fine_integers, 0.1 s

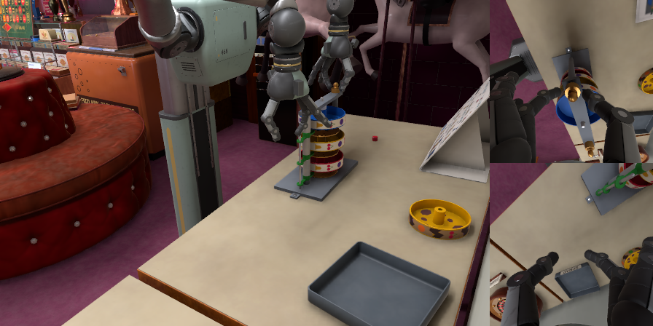R 512 -318 1047, -1 0 -100, 51 86 -1, 41, tips 0 -30 145, 23 102 129, 0 29 147, -23 98 133. L 470 57 1062, 0 -5 -100, 94 -33 2, 32, tips 0 26 145, 23 -85 141, 0 -24 146, -23 -86 141. Base. Camera 942 -1076 1385, -54 73 -43, 82 57 -6
51229,-31835,104680,-8321,-30200,52,4077,0,-2980,14501,2303,10241,12927,0,2867,14665,-2303,9818,13304,47038,5685,106218,25250,17950,-435,3222,0,2628,14454,2303,-8484,14111,0,-2364,14591,-2303,-8614,14100,0,0,0

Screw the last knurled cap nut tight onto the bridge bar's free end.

51252,-31791,104681,-8322,-30203,71,4098,0,-2985,14424,2303,10233,12936,0,2911,14619,-2303,10188,12940,47097,5669,106248,21185,22657,-571,3703,0,2867,14537,2303,-9725,13352,0,-2623,14663,-2303,-9914,13200,21,-19,-3
